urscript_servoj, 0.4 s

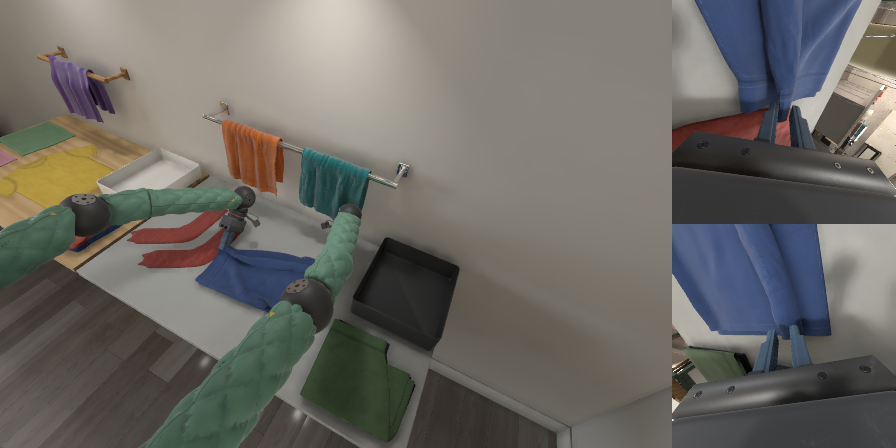R joints 83 7 -122 25 -57 92 -81, 1006 -187 64, -39 0 -92, 92 8 -39, 18. L joints 77 20 -101 45 -69 112 -62, 878 233 49, -72 0 -69, -69 -5 72, 17. Torso joints 733. Base. Camera 312 -444 1011, 66 26 -70, 44 -89 9
servoj([1.4544, 0.1278, -2.1272, 0.4420, -0.9896, 1.6050, -1.4060]) # right
rq_move(214) # right
servoj([1.3379, 0.3569, -1.7661, 0.7790, -1.1993, 1.9466, -1.0815]) # left
rq_move(215) # left
set_torso([0.733])
set_base([0.000, 0.000, 0.0000])

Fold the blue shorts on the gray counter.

servoj([1.4918, 0.0961, -2.3587, 0.4409, -0.7641, 1.5631, -1.4411]) # right
servoj([1.3362, 0.3548, -1.7669, 0.7750, -1.2003, 1.9456, -1.0839]) # left
set_torso([0.735])
